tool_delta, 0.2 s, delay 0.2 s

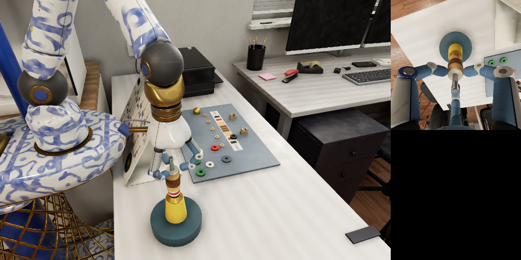R -58 402 414, 0 100 0, 49 0 87, 34, tips 0 -26 132, 21 12 132, -22 12 132. Base. Camera 607, -1 57 82, 100 1 0

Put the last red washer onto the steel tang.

R500500494500500500504t500499500i503502501m499501500 B500500500
